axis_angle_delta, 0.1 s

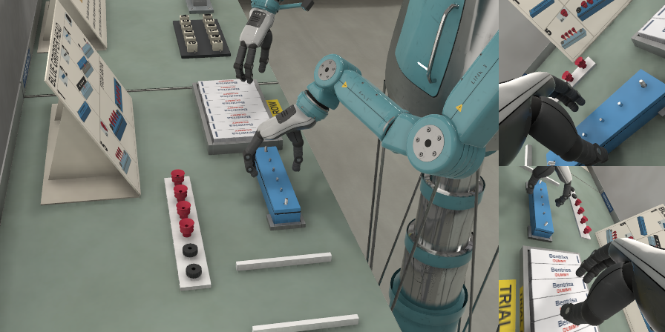R 355 -329 131, 0 0 -100, 67 74 0, 46, tips 15 16 124, 21 77 125, 4 77 125. L 367 -40 63, 1 3 -100, -100 2 -1, 70, tips 15 -4 125, 21 -90 125, 4 -90 126. Base. Camera 645 1084 805, -17 -82 -54, -98 18 3

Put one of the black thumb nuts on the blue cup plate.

right gripper: 4.7; thumb: 0.0 0.0 0.0; index: 0.0 0.0 -0.1; middle: 0.0 0.0 0.0
left position: 0.0 0.0 3.0; rotation: 0.96 0.23 0.13 0.1; gripper: 9.6; thumb: 0.0 1.6 -0.2; index: 0.0 -1.2 0.0; middle: 0.0 -1.6 0.0
